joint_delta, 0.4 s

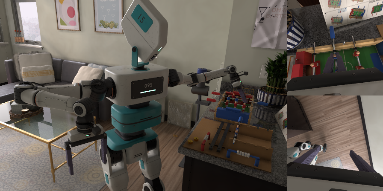R joints 51 99 -47 133 -83 89 -144, 287 -389 78, 0 0 -100, 0 -100 0, 128. L joints 128 117 -94 61 -104 79 -31, 200 852 87, 46 25 -85, 48 -88 0, 12. Torso joints 384. Base. Camera 1029 -631 655, -78 53 -34, 56 83 2

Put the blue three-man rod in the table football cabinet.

L521510481505491490494488 B500500500
